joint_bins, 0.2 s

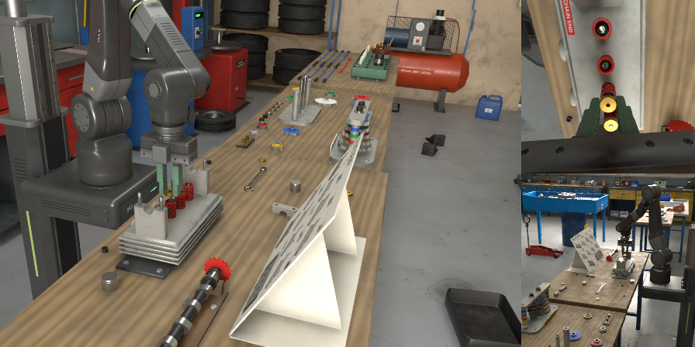R joints 23 22 109 0 49 66, 357 -200 947, 0 0 -100, 100 1 0, 21. Torso joints 445. Base. Camera 797 -1052 1400, -25 88 -40, 96 29 5

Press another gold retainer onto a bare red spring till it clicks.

128 128 128 128 128 128 2 128 128 128 128
